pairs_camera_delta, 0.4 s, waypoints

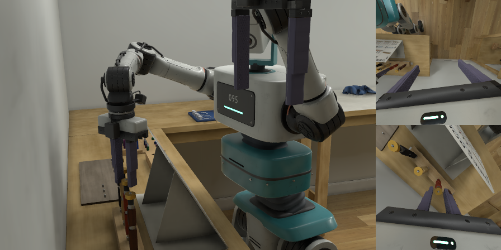R -158 140 1114, 2 96 26, 80 14 -58, 35. L 119 -56 669, 2 96 26, 42 23 -88, 128. Base. Camera 635, -2 -96 -27

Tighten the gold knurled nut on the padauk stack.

R: position x=+0 y=+0 z=+0 rotation rx=-1.1 ry=-48.1 rz=-13.2 | L: position x=+0 y=+0 z=+0 | base forward=+0 left=+0 turn_left=+0.0
